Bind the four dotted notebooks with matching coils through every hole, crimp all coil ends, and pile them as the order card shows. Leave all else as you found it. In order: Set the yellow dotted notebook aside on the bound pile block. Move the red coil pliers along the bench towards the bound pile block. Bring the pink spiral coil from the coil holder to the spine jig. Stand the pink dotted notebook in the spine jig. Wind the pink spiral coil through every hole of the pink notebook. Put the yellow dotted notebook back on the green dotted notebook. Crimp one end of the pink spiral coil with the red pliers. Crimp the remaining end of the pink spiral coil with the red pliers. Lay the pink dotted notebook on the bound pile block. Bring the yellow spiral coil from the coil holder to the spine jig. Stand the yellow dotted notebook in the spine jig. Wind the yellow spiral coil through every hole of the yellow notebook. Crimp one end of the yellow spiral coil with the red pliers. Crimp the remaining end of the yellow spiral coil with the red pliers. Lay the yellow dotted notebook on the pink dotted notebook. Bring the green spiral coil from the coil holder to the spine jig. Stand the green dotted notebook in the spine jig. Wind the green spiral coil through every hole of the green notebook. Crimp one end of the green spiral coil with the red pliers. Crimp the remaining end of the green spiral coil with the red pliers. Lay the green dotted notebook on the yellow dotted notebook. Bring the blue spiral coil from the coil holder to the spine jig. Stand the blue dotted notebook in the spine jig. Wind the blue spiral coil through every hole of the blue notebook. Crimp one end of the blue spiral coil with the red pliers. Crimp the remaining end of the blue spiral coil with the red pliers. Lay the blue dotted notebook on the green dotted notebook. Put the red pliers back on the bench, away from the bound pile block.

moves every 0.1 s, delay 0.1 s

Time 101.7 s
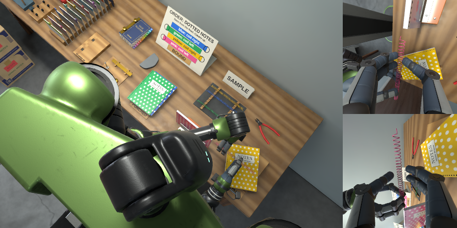C570 R567791304563524574487597479025t500478645i512520646m488521646e554735202 L553791319477591466561541568008t500513645i512489646m488488646e471740307

L496499497517498485500
L495498496524498479500
L494498496526498477500
L495498496526499477500
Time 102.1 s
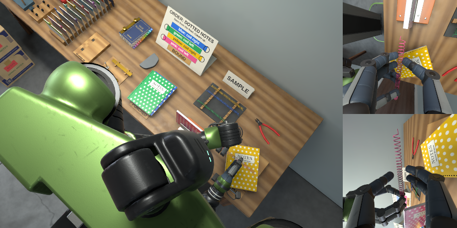C570 R567791304563524574487597479025t500478645i512520646m488521646e554735202 L553791319496599487564512576008t500513645i512489646m488488646e458741304

L495500496526499477500
L496500496526499477500
L496501496526498477500
L497501496526498477500
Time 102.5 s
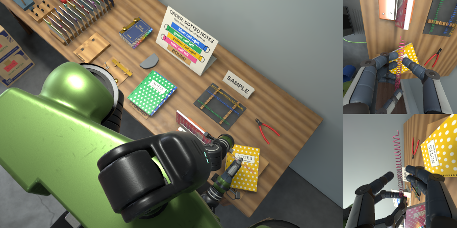C570 R567791304563524574487597479025t500478645i512520646m488521646e554735202 L552791318522596518561473574008t500513645i512489646m488488646e444740305

L497502497525499478500
L498501497518500484500
L499500499510500491500
hold
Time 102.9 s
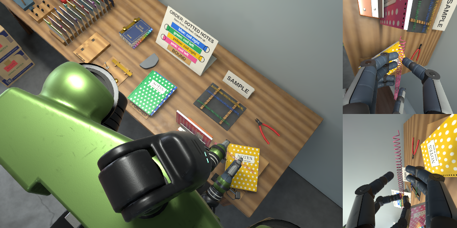C570 R567791304563524574487597479025t500478645i512520646m488521646e554735202 L552791318539583539552445565008t500513645i512489646m488488646e440739309

hold
L500499500
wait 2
R502499499
R504499498500499500500t500503500i500497500m500496500
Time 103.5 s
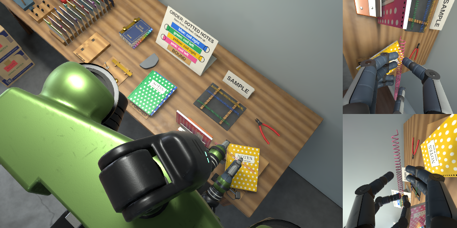C570 R567791304563524574487597479025t500478645i512520646m488521646e554735202 L552791318540583539552444565008t500513645i512489646m488488646e440739309

R504499498t500509500i500496500
Rt500504500m500496500
Rt500504500i500496500m500496500
Rt500503500i500496500m500496500
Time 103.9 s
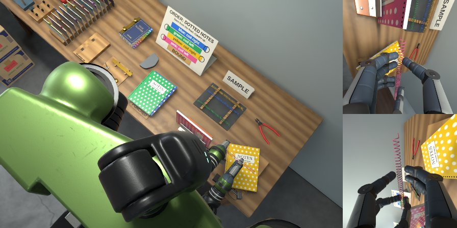C570 R568791303562524574487597479016t500484645i512517646m488517646e553734200 L552791318540583539552444565008t500513645i512489646m488488646e440739309

Ri500496500m500496500
Rt500500501i500501500m500499500
Rt500505498i500497499m500496499
Rt500510495i500492497m500492497
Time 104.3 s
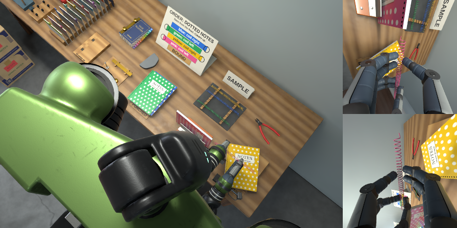C570 R568791303562524574487597479011t500486645i512515646m488514646e553734200 L552791318540583539552444565008t500513645i512489646m488488646e440739309

Rt500514494i500489496m500489496
Rt500511495
Ri500491497
Rt500510496m500491497
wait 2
Rt500509496i500492497m500492497 Lt500496499i500503499m500504499
Lt500499500i500501500m500501500
Rt500509497 Lt500501500i500498500m500498500
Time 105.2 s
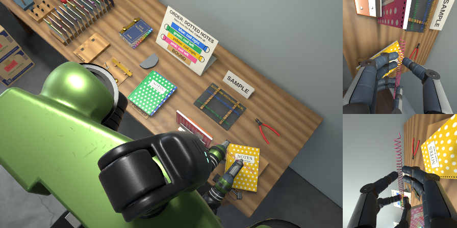C570 R568791303562524574487597479007t500488644i512513646m488512646e553734200 L552791318540583539552444565009t500514645i512488646m488488646e440739309

Lt500503500i500497500m500497500
Lt500504500i500496500m500496500
Ri500493498m500493497 Lt500508500i500492500m500492500
Rt500508497 Lt500507500i500492500
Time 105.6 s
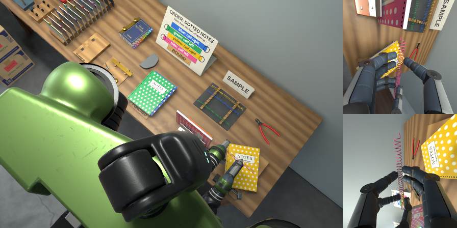C570 R568791303562524574487597479007t500488645i512513646m488512646e553734200 L552791318540583539552444565018t500518645i512484646m488483646e440739309

Lm500494500
Rt500507497i500494497m500494497 Lt500503500
Rm500494498
Rt500506498i500494498 L500500500497500503500
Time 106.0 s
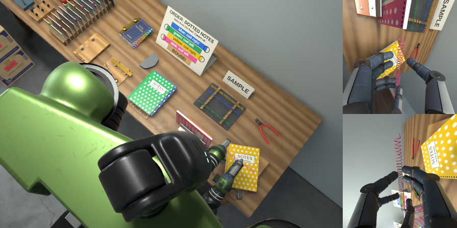C570 R568791303562524574487597479007t500488645i512513646m488513646e553734200 L552791318540583539552444565029t500524645i512478646m488478646e440739309

Ri500494498 L500499501493500507500
Rt500507497i500493498m500493497 L500498502486500513500
Rt500508497 L500498503481500519500
L501497504477500522500
